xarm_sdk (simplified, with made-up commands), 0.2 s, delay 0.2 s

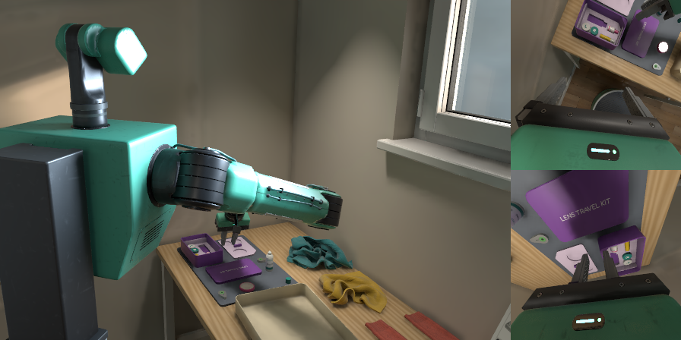R 629 -101 102, 26 26 -93, -60 80 5, 27. L 475 141 219, 35 -24 -91, -53 -85 2, 110. Base. Camera -774 -633 812, 92 28 -28, 30 -95 2
right.set_servo_cartesian([629.1, -100.5, 102.3, 176.7, 21.4, -144.0])
right.set_gripper_position(208)
left.set_servo_cartesian([475.3, 140.9, 218.7, 178.6, -25.1, -31.6])
left.set_gripper_position(850)
base.move(0.0, 0.0, 0.0)

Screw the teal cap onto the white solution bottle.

right.set_servo_cartesian([607.4, -209.8, 106.7, 175.9, 10.9, -156.3])
left.set_servo_cartesian([475.3, 140.6, 218.8, 178.6, -25.1, -31.6])
